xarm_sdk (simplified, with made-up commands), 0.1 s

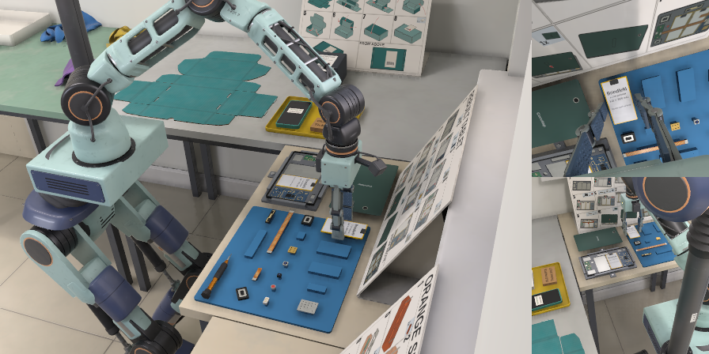R 606 19 813, 0 0 -100, 0 -100 0, 57. Base. Camera 889 -959 1642, -35 75 -57, 93 37 -8
arm.set_servo_cartesian([606.4, 19.4, 813.4, 179.8, -0.1, 0.2])
arm.set_gripper_position(354)
base.move(0.0, 0.0, 0.0)

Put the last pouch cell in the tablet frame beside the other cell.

arm.set_gripper_position(292)
